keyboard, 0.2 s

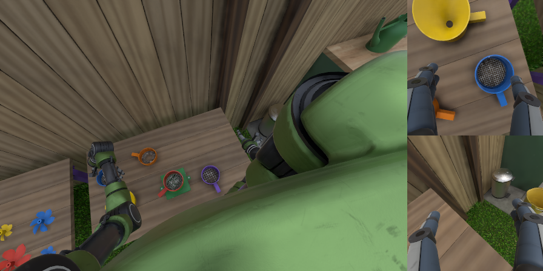R 284 862 421, 25 60 76, 92 10 -38, 126, tips 0 -75 146, 12 74 147, -12 74 147. L -532 873 188, 0 95 -32, -100 1 5, 126, tips 0 75 146, 12 -74 147, -12 -74 147. Base. Camera 987, 0 90 44, 100 0 0

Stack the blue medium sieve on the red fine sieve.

L> a23 f5 w2 e6
